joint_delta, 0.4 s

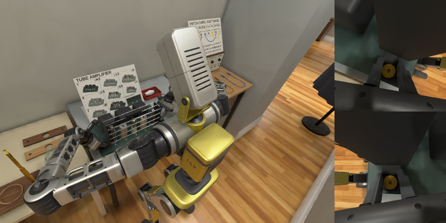R joints 57 59 -73 116 -85 64 -51, 357 -131 91, -9 54 -84, 99 16 0, 28. L joints 54 78 -72 112 -76 56 -58, 379 253 91, 9 -53 -84, -99 -15 -1, 27. Torso joints 387. Base. Camera -209 418 885, 50 -54 -68, -65 -75 12

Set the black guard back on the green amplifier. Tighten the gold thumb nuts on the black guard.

R491530506508513496475499 L495507507475526513461499 B500500500
